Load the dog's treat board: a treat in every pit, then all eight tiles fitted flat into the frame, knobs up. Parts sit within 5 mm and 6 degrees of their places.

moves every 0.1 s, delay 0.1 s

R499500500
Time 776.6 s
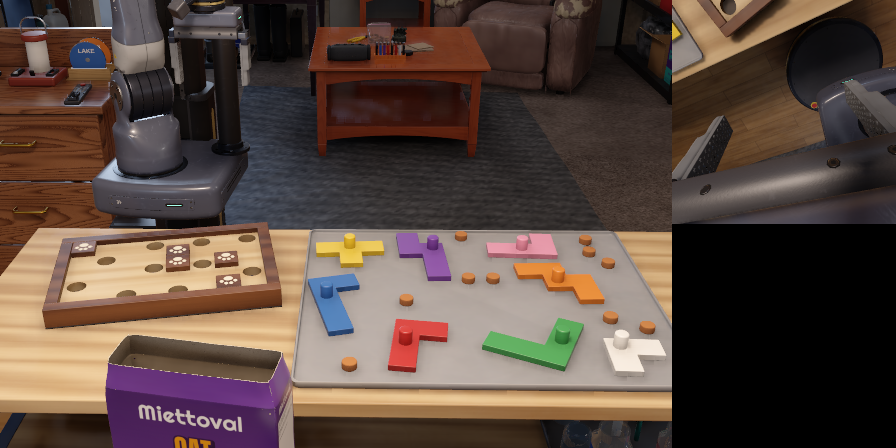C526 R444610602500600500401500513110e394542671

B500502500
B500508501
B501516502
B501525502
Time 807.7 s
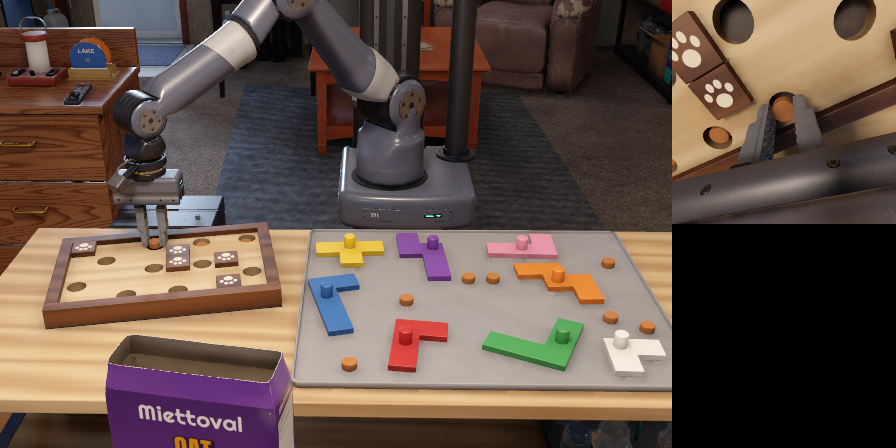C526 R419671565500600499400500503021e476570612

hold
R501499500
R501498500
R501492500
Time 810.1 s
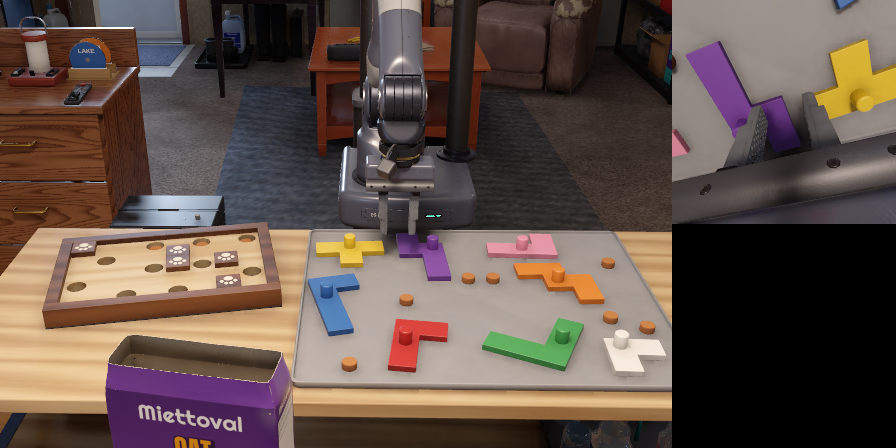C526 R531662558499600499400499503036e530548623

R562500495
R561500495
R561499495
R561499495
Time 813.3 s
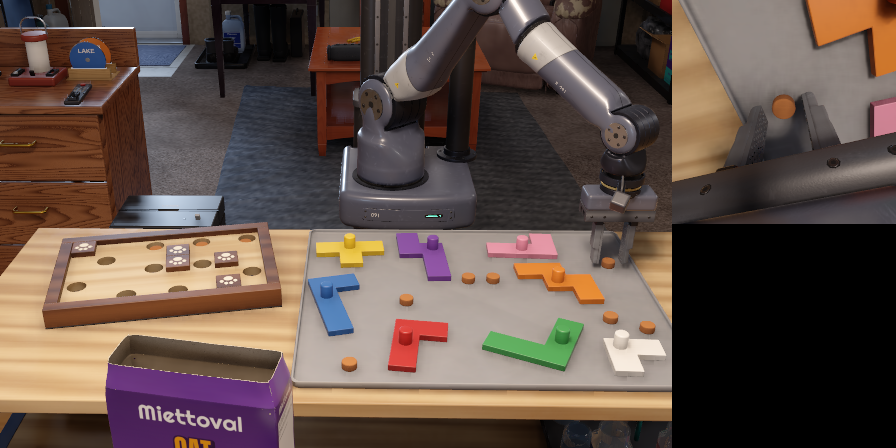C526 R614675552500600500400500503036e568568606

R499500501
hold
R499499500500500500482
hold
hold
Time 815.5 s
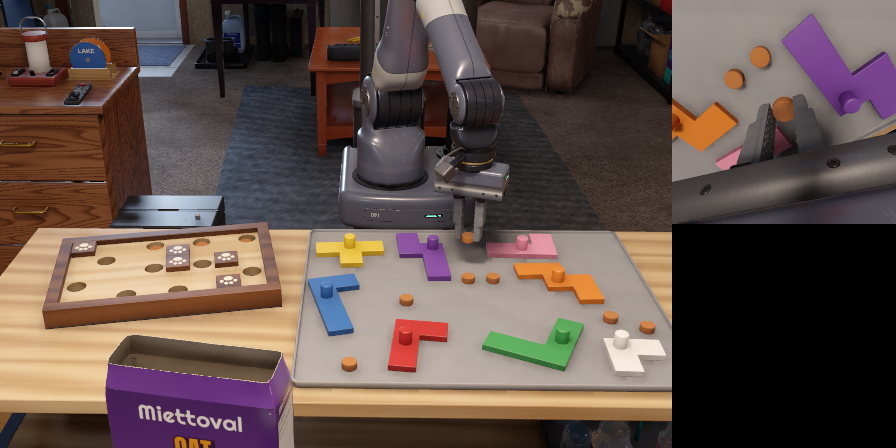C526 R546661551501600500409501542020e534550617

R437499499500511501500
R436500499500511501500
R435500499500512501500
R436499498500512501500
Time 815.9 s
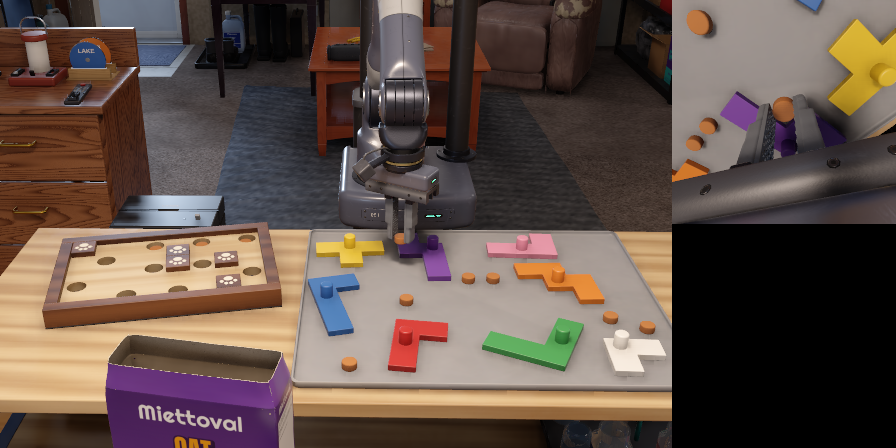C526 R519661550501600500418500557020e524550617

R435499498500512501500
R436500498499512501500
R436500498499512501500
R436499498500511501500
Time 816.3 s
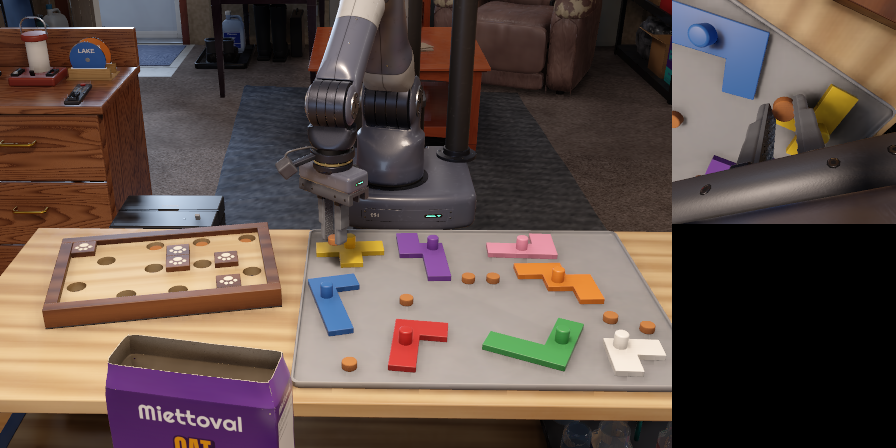C526 R490661549500600499430501571020e513552615

R436499498500511500500
R436500498500512500500
R436500499500512501500
R440500499500511501500
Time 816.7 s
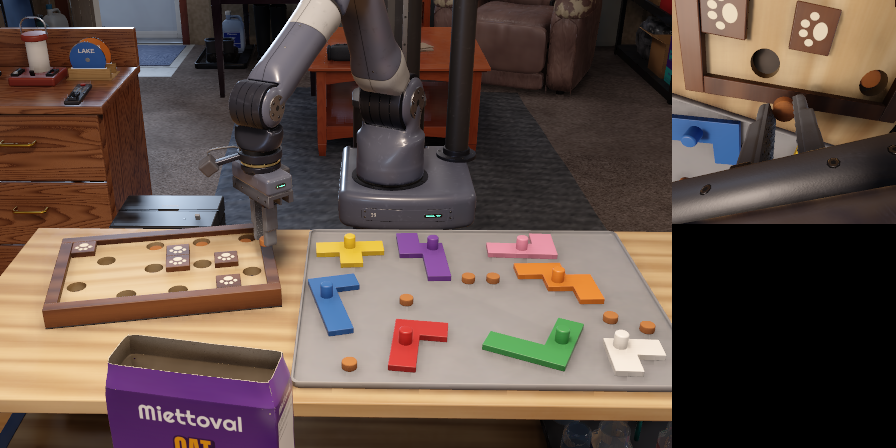C526 R462661549500600500444501583020e500558611

R447501499500508501500
R457503499500504501500
R472504499
R484504500
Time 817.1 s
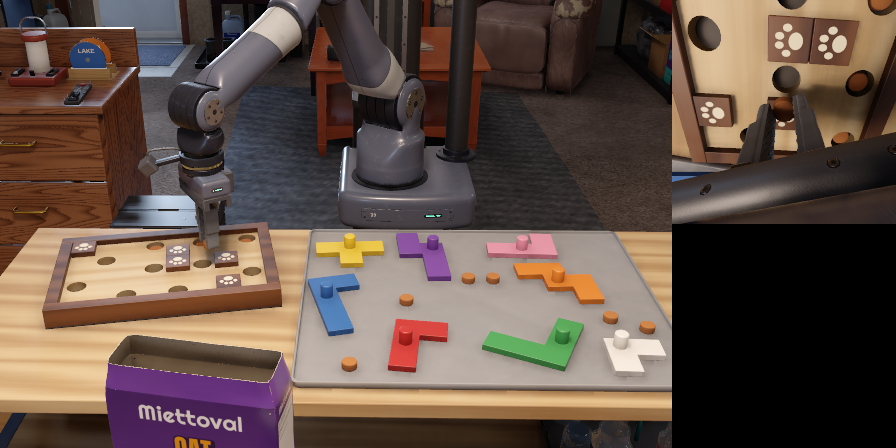C526 R443663548500600500450500587020e490564608

R494502500
hold
hold
hold
hold
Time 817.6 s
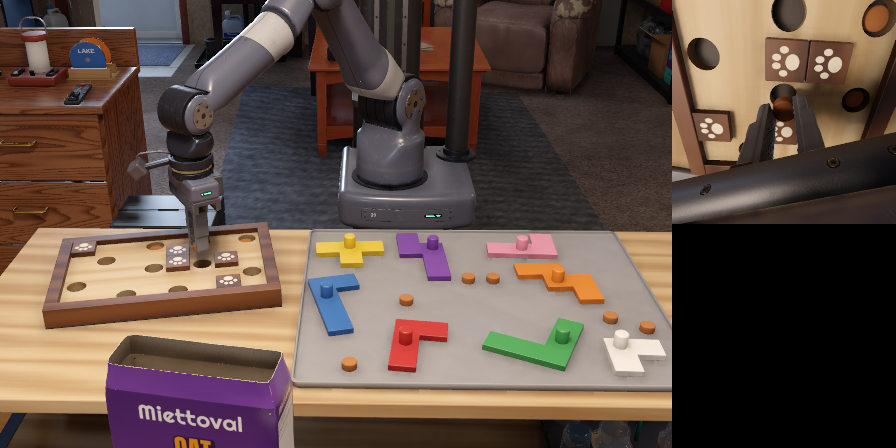C526 R441663548500600500450500587020e489565607

hold
R501500501
hold
R501499501
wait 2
R502507499
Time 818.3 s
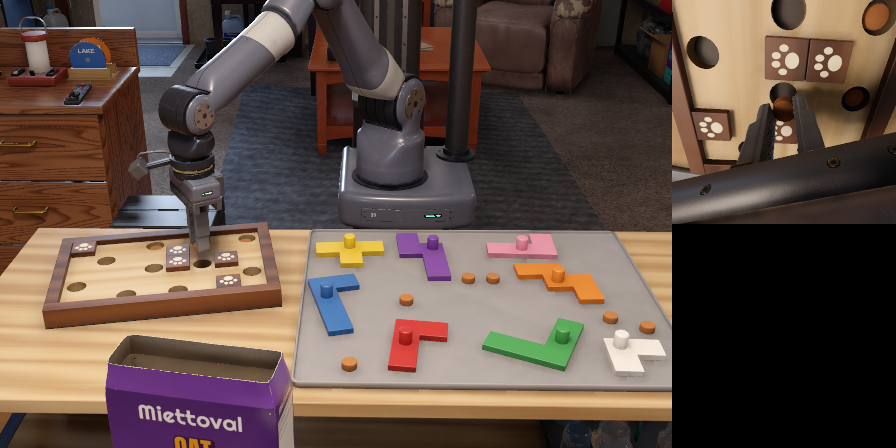C526 R442664548500600500450500587020e489565607

R504515499
R503517499
R502514500
R501509501
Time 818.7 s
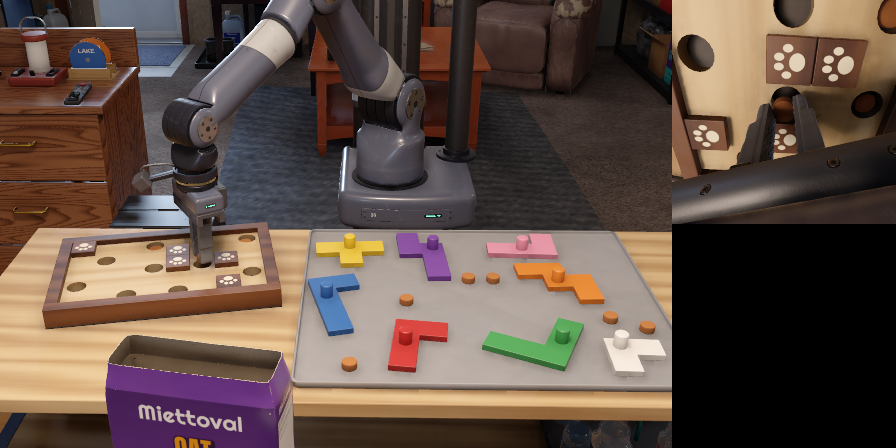C526 R443670548500600500450500587020e488567605

R500504501500501500506
hold
hold
hold
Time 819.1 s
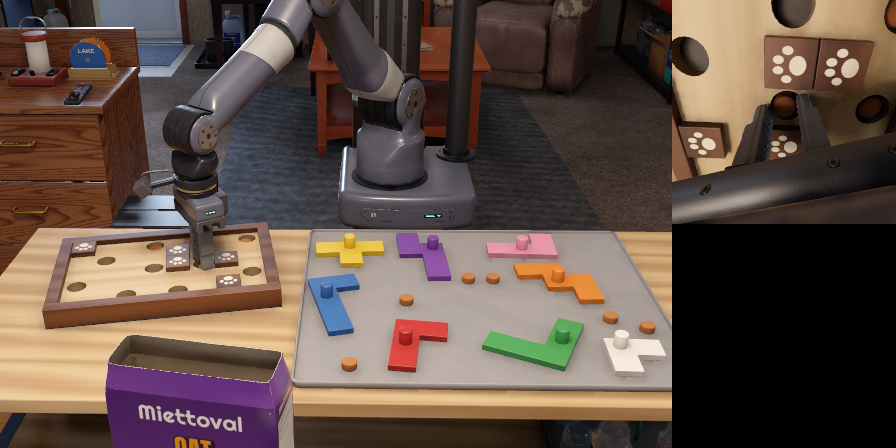C526 R443671548500600500451500587026e488568605

R501498501
R501490501
R504483500500500500510
R521480499
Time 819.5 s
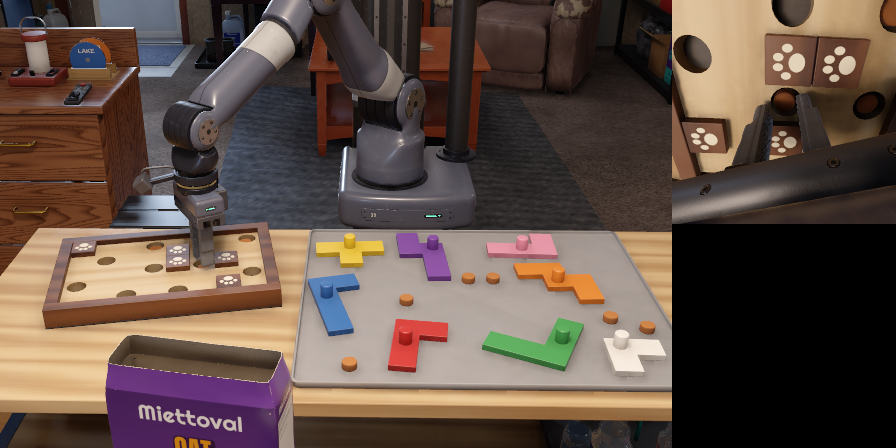C526 R443667548500600500451500587032e489566606

R541482499
R555487498
R562495497
R564500497
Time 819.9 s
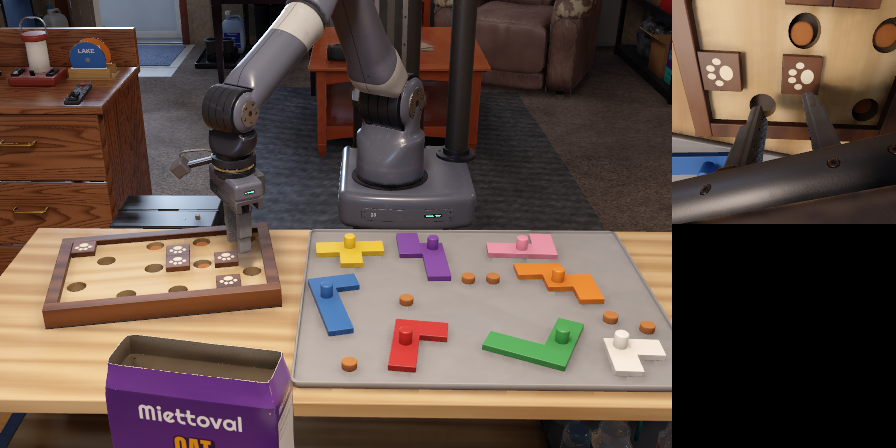C526 R465662546499600500451500587036e501558609

R564500497
R565499497
R564500497
R563500496
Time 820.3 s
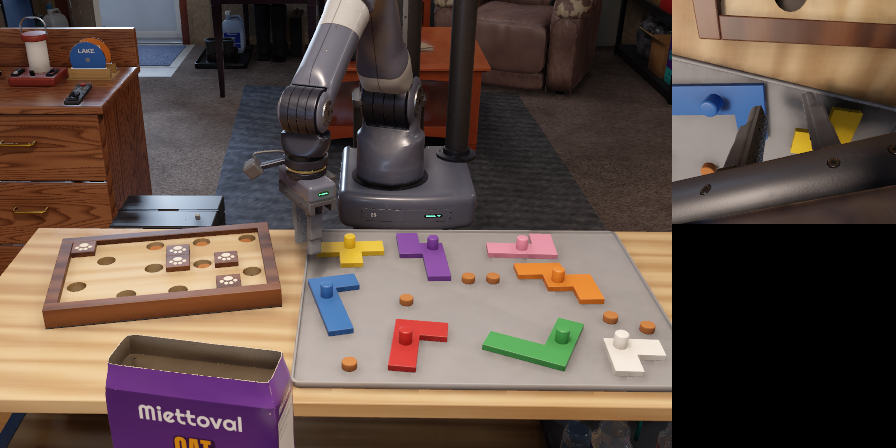C526 R493662545499600500451500587036e514554611

R564500496
R563499497
R563499497
R564500496
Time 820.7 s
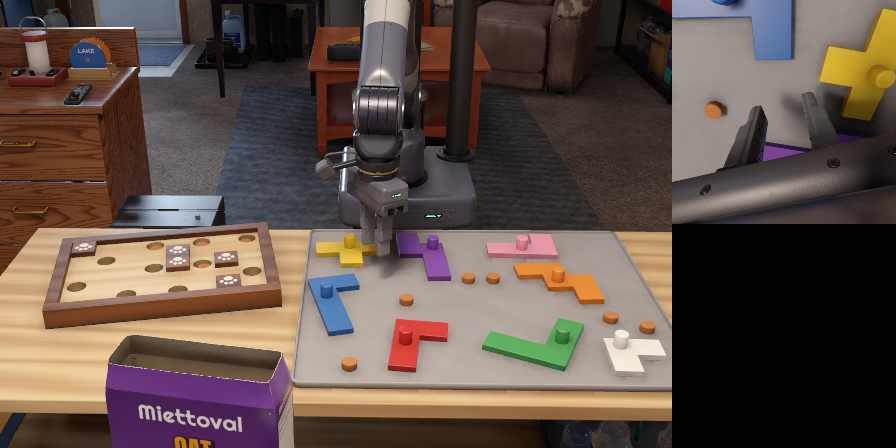C526 R522662543499600500451500587036e525553612

R562500496
R562500496
R562500497
R553502497
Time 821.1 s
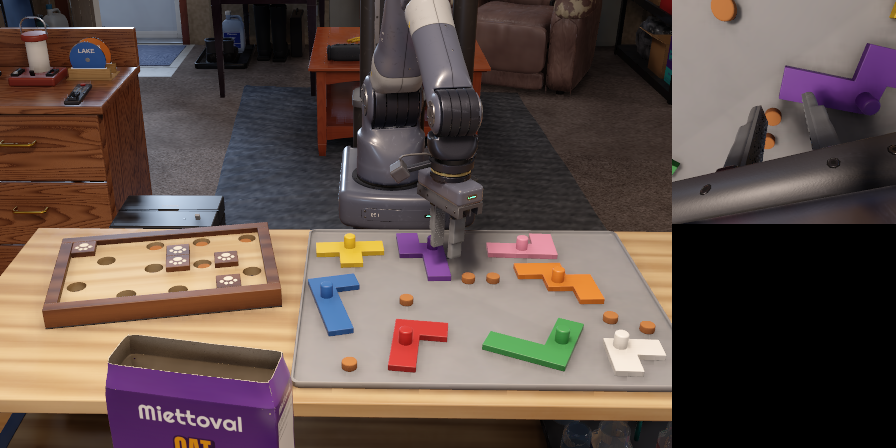C526 R550663541499600500451500587036e536554610

R543505497
R526507498
R514507500
R505503500
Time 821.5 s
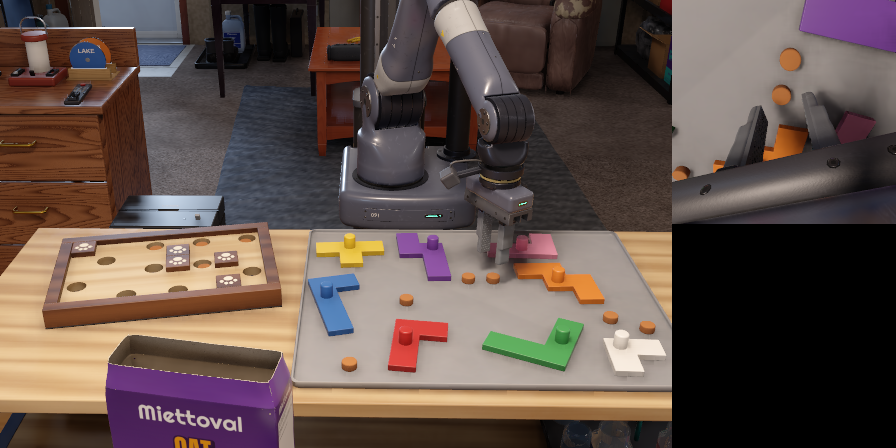C526 R563666540499600500451500587036e542557607

hold
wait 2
R499500501
R499502500
R499507500
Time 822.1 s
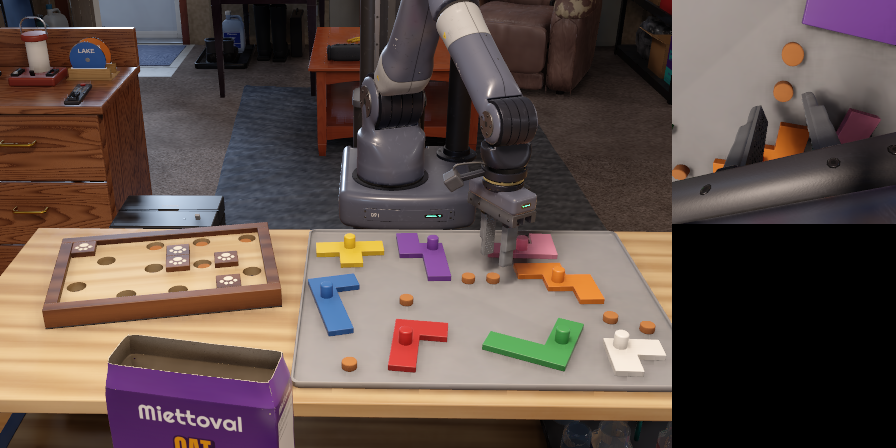C526 R564666540500600500451500587036e543557606

R499512500
R499517500
R499517499
R499513500
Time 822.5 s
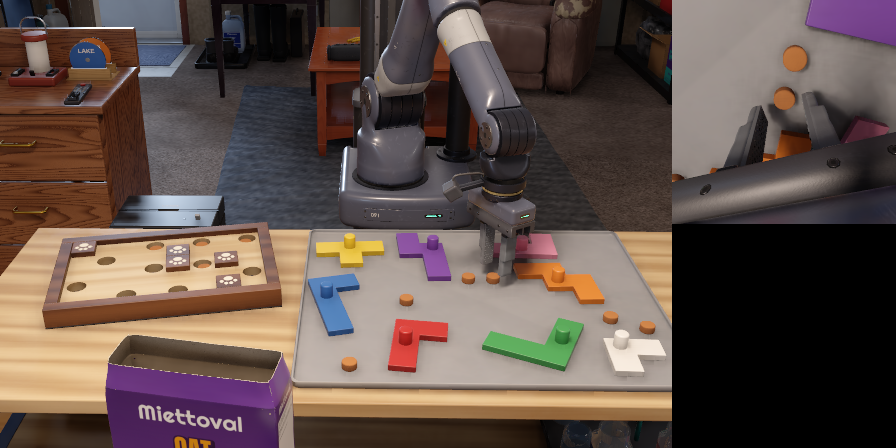C526 R564672540500600500451500587036e544560603

R499507501
hold
hold
R499499501500500500483
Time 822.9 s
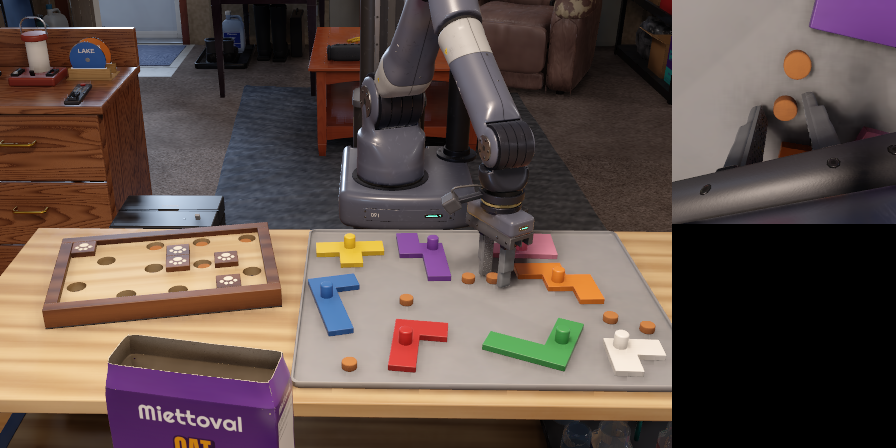C526 R563675540500600500451500587036e544561602

hold
hold
hold
hold
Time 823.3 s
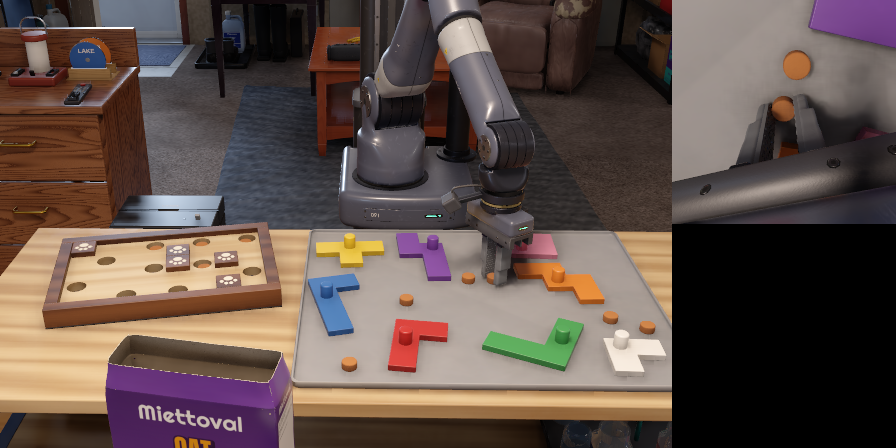C526 R563675540500600500451500587020e544561602

hold
hold
hold
R498499501
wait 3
R499492501
R497482501
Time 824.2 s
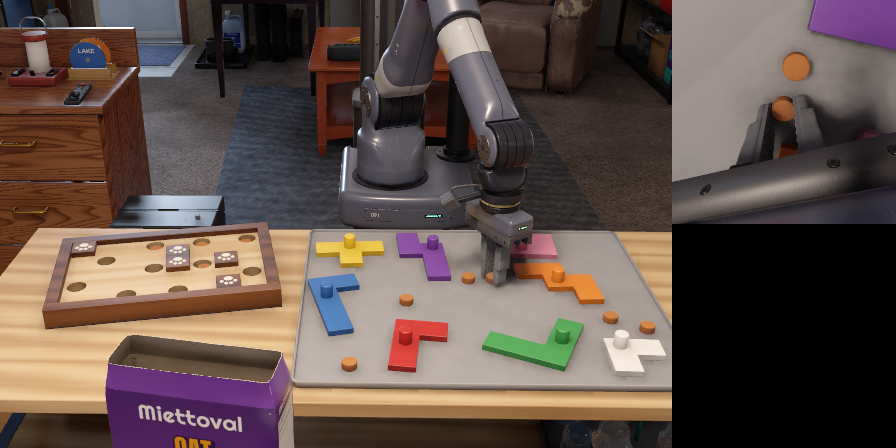C526 R563674540500600500451500587020e544560603

R487471501
R474466501
R456475501
R443490502
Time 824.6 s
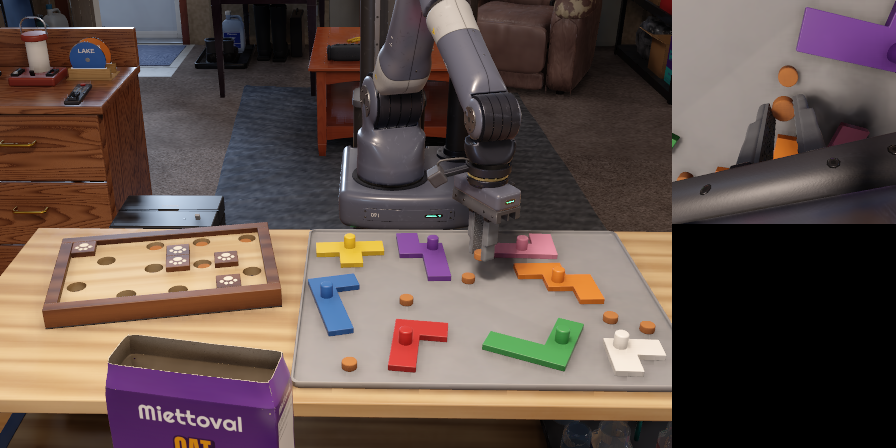C526 R552662540500600500451500587020e537555609

R438498502
R436499502
R438499502
R437499502
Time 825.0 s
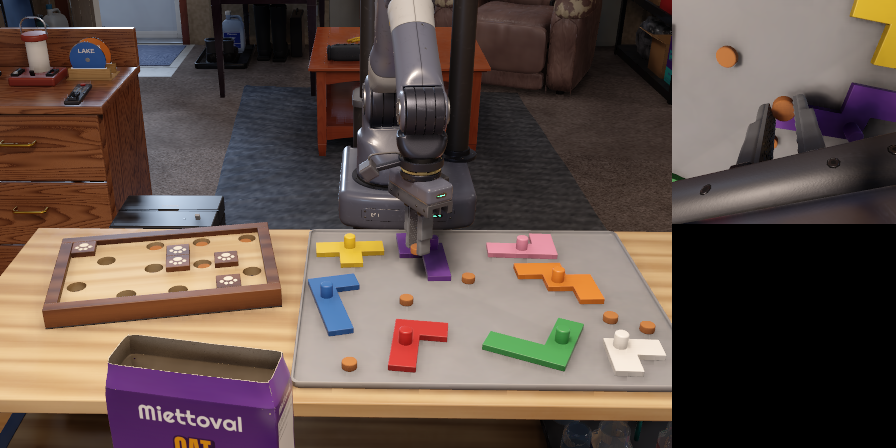C526 R524661541500600500451500587020e526553611

R438500502
R437500501
R438499501
R437500502
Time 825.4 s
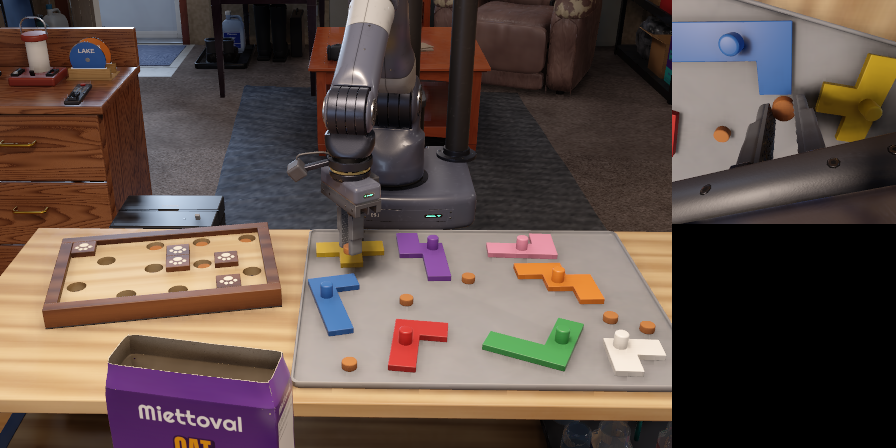C526 R497661541500600500451500587020e515555610

R438500502
R440500501
R448501501
R459503501
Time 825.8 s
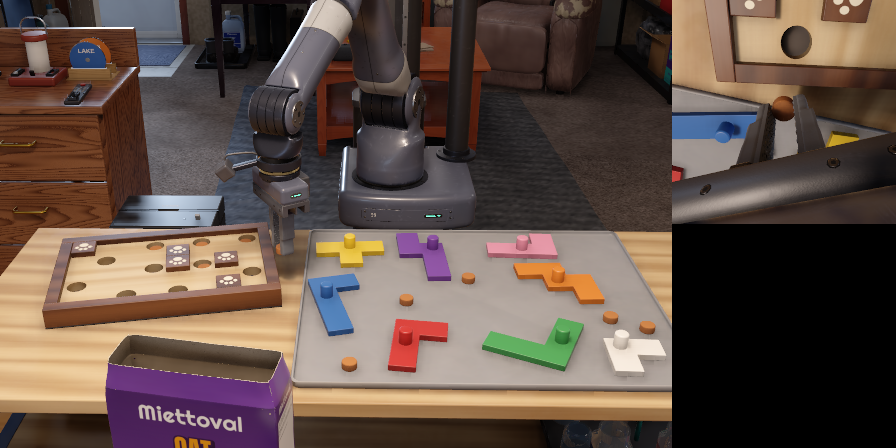C526 R471662541500600500451500587020e504559607

R473504501
R484505501
R494503501
R499501501
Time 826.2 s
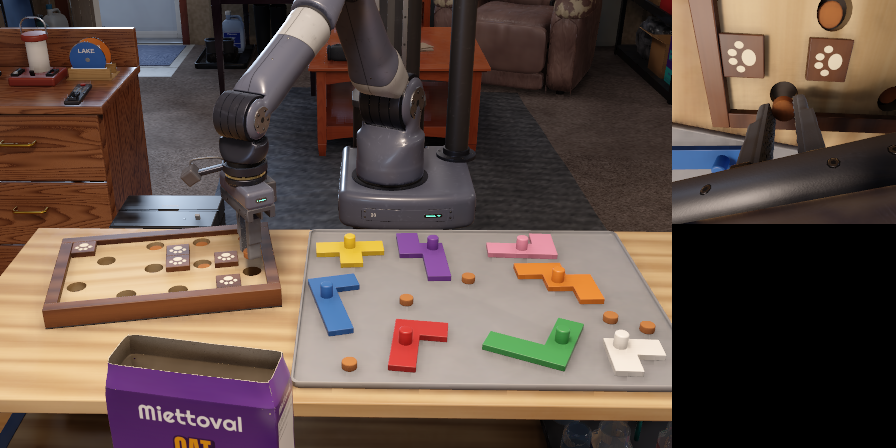C526 R463664542500600500451500587020e499561606

hold
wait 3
R501499500
R502499500
hold
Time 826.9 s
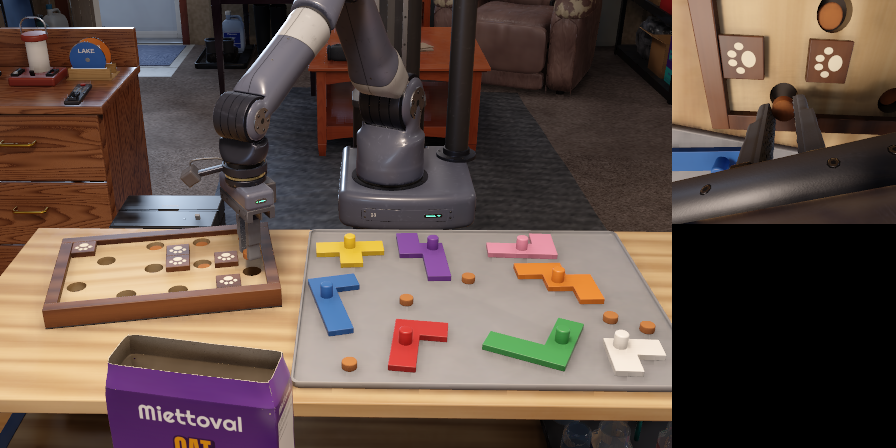C526 R463664541500600500451500587020e500561606

hold
hold
R500507501
R500515501
R500517501
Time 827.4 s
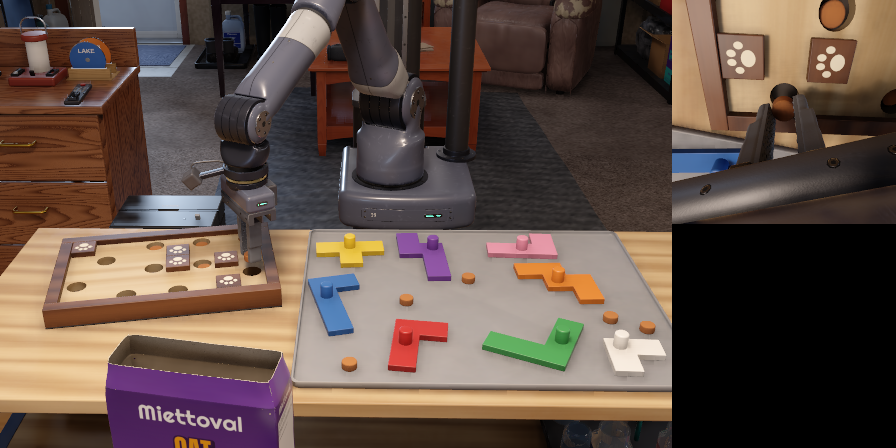C526 R463667541500600500451500587020e499562604

R500513501499500500500
R500508501
R501503501500500500506
hold
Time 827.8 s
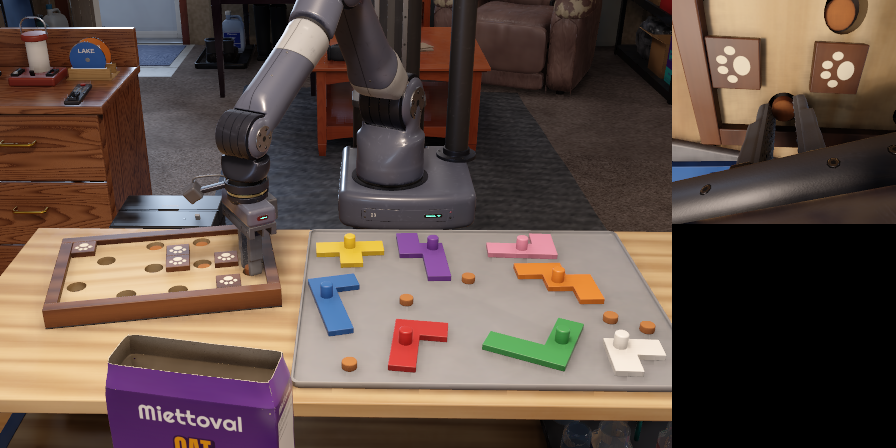C526 R463671542500600500451500587024e498564603

hold
hold
R500498500
R500491501
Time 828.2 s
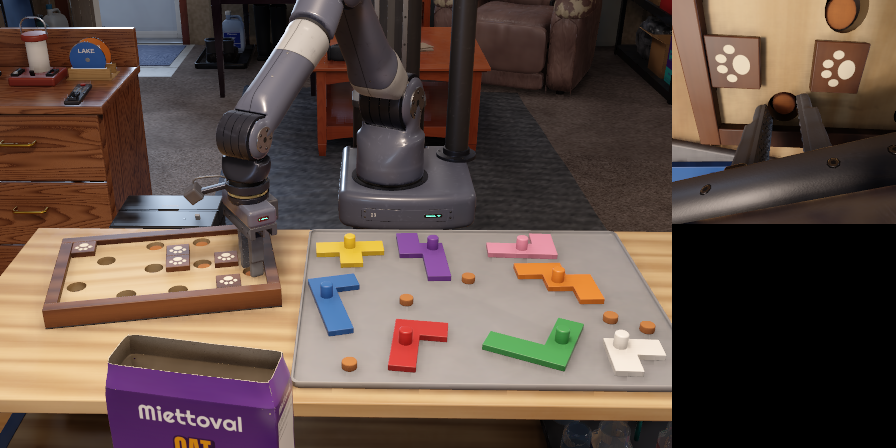C526 R464671541500600500451500587026e498564603

R503483501500500500510
R519479501
R538481500
R553487500500501500500
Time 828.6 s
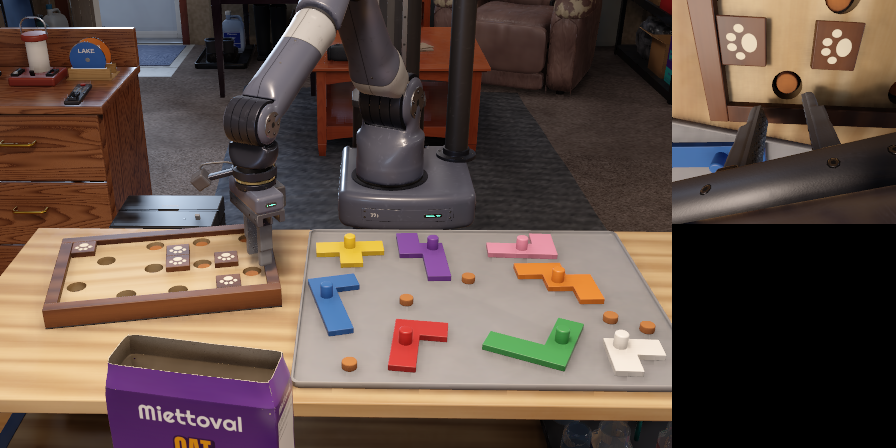C526 R472663541499600500451500587036e504559607

R560495500500502500500
R563499500500503500500
R564500500500503499500
R563500500500502499500
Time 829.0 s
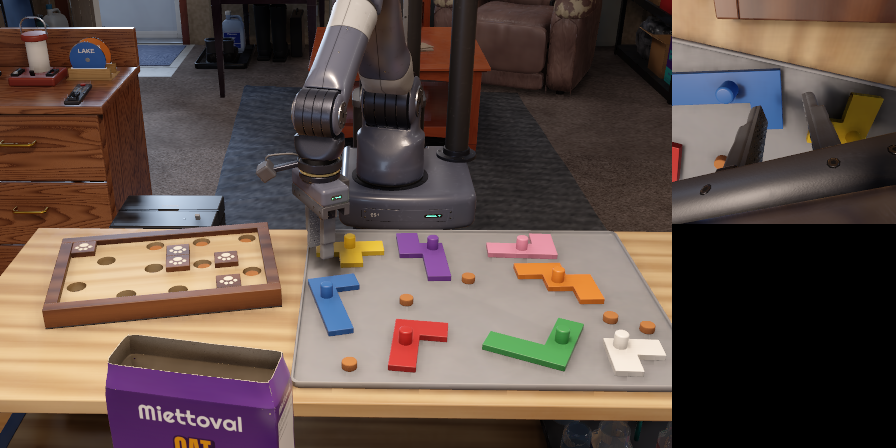C526 R499662541499600500454500589036e516555609

R561500499500502499500
R563500499500502499500
R562499499500503499500
R561500500500503500500
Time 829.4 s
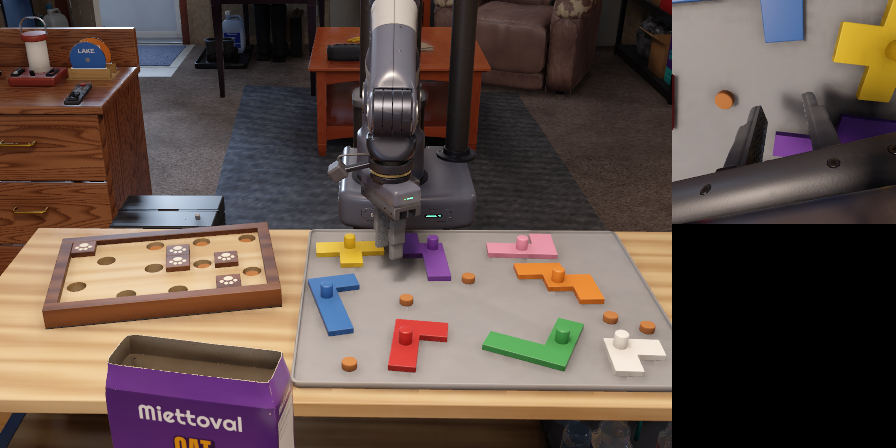C526 R527662541500600500458500591036e527553610

R558501500500502500500
R552503499500501499500
R541505499500501499500
R526507500
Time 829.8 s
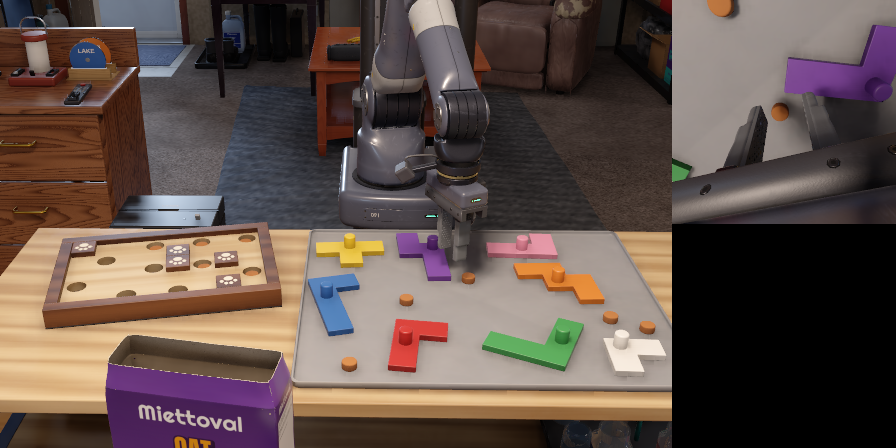C526 R550664540499600500460500592036e536555608

R513506500
R504504500
R500501501
hold
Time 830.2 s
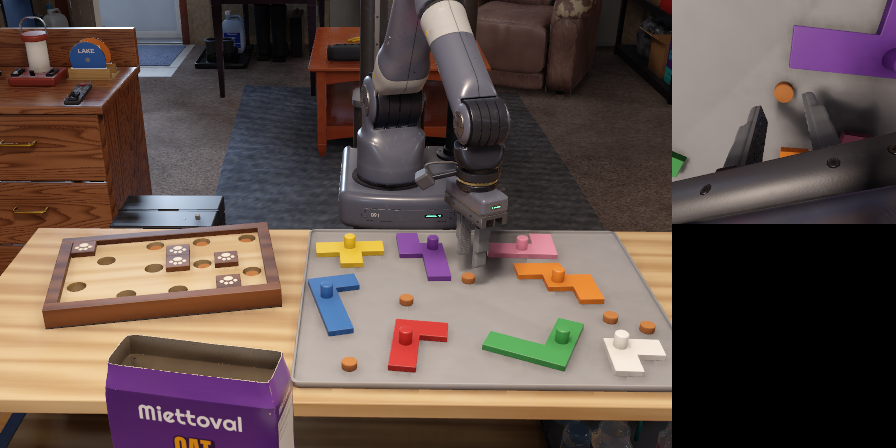C526 R553666540500600500460500592036e538556607

hold
hold
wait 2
R498500500
hold
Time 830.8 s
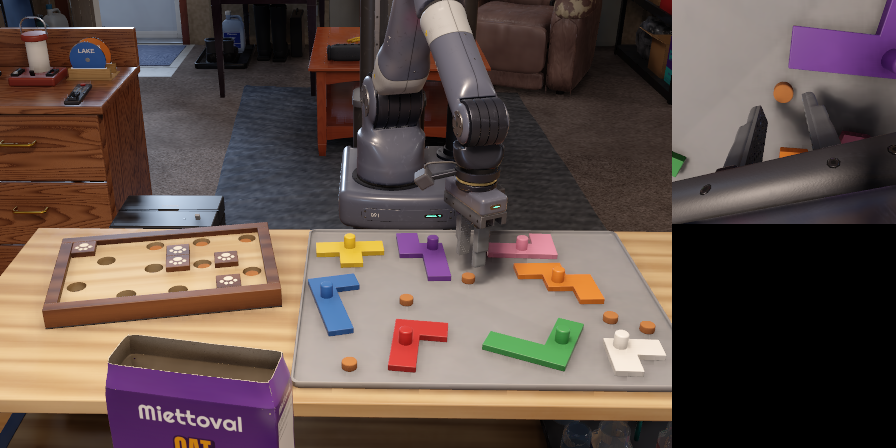C526 R553666540500600500460500592036e538556607

hold
hold
R500504501
R499509501
R499515501
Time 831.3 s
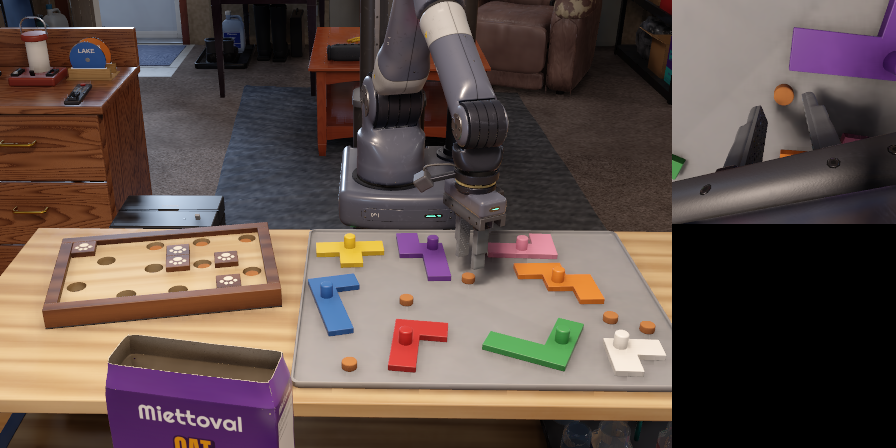C526 R553668540500600500460500592036e538557606

R499519500
R500516500
R499510501
hold
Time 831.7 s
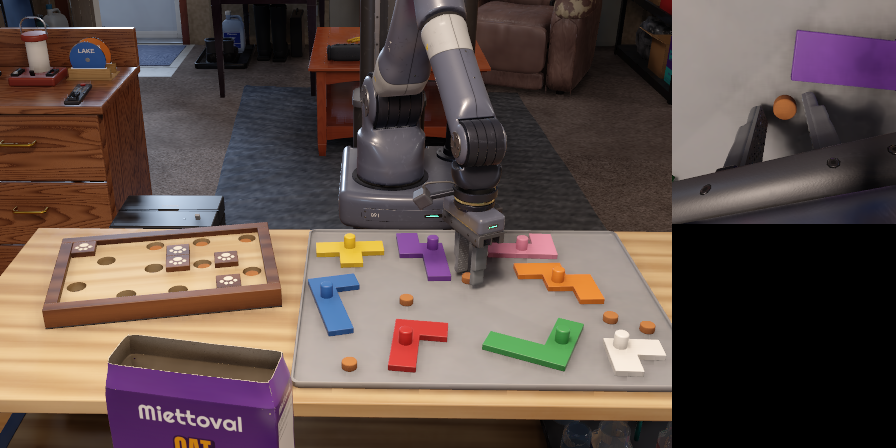C526 R553675540500600500460500592036e539559603

hold
hold
R500499501499500500482
hold
hold
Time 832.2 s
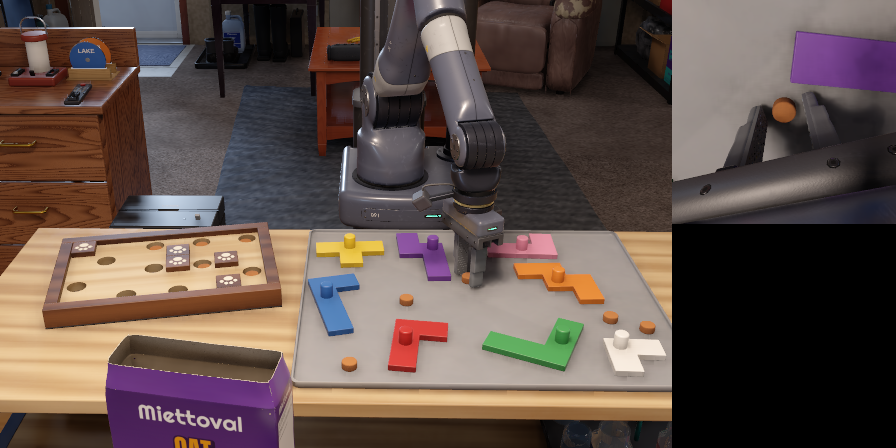C526 R553675540500600499460500592036e539559603

R499500500
hold
hold
hold
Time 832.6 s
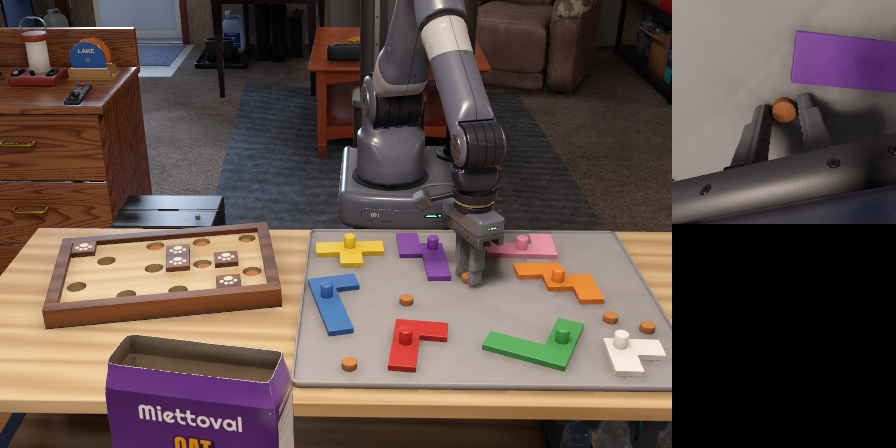C526 R553675540500600499460501592021e539559603

hold
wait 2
R500491501
R497481501
R486470502
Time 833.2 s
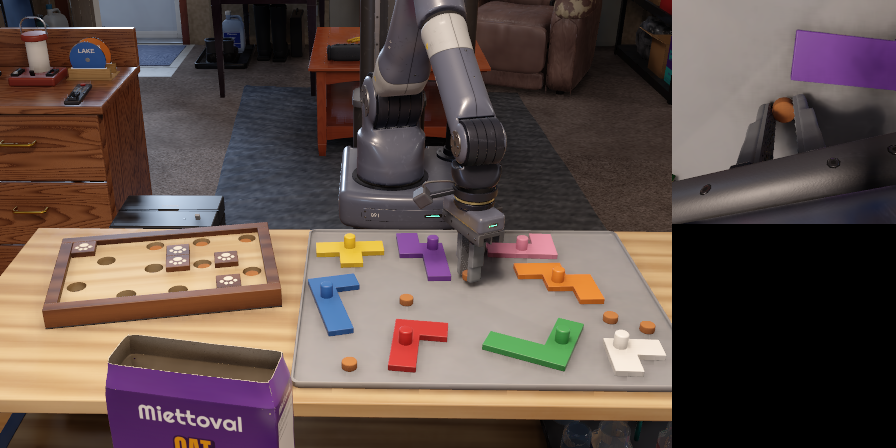C526 R553671540500600499460501592020e538558605

R472466502
R455476503
R441490503
R436498503
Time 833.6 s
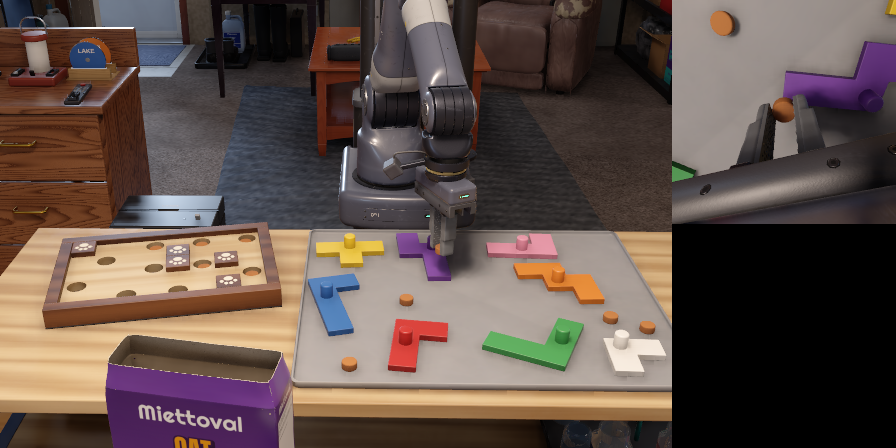C526 R534661541500600499460501592020e530553611

R436499503
R437500503
R437500503
R436500503
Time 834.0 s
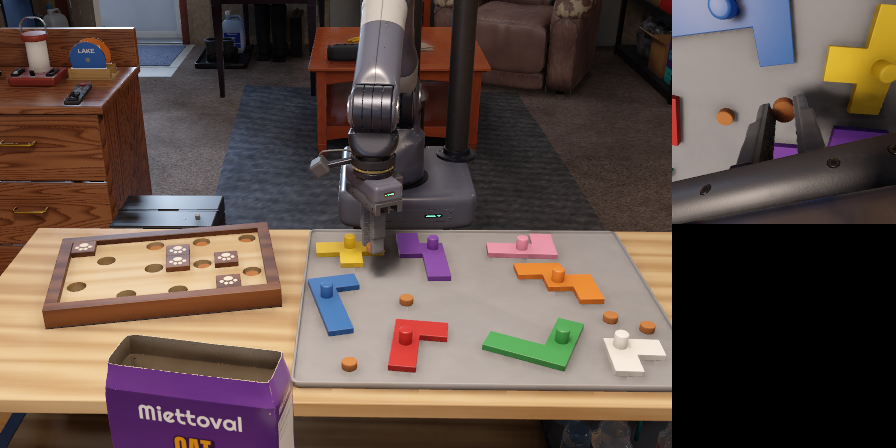C526 R506661542500600499460501592020e519553611

R435500503
R436500503
R437499503
R436499502
